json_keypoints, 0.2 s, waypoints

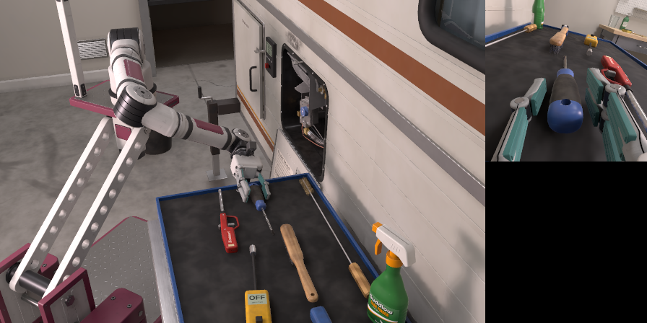R 27 -631 873, -72 -68 -12, -69 69 22, 49. Camera -1038 -1248 1717, 73 45 -52, 51 -86 -3
{"arm": {"points": [113.4, -548.9, 887.6, 50.9, -654.7, 864.8, 3.0, -606.8, 880.3]}}

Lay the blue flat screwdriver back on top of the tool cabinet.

{"arm": {"points": [119.6, -543.1, 909.0, 58.6, -649.8, 883.6, 7.8, -599.5, 900.4]}}
